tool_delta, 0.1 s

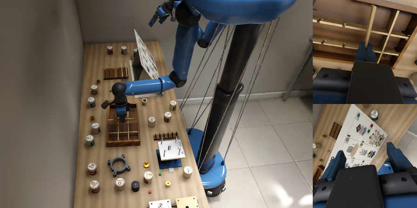R 38 818 1566, -46 87 20, 65 17 74, 94. L -134 1088 955, 3 100 0, 9 0 -100, 4. Base. Camera 2017, 3 71 71, 100 -5 0

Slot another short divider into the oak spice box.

R500500500 L499500506500504499496 B500500500
